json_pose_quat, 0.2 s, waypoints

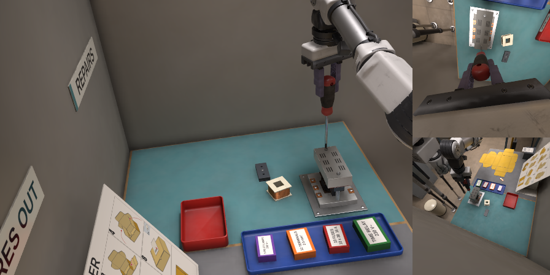R 566 -129 278, 0 0 -100, 94 35 0, 31. Base. Camera 846 821 785, 2 -85 -53, -99 6 -13
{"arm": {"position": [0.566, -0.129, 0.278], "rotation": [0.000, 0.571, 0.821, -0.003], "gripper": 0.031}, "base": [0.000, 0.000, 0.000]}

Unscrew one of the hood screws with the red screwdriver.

{"arm": {"position": [0.567, -0.130, 0.278], "rotation": [0.004, 0.772, 0.635, -0.002], "gripper": 0.022}}
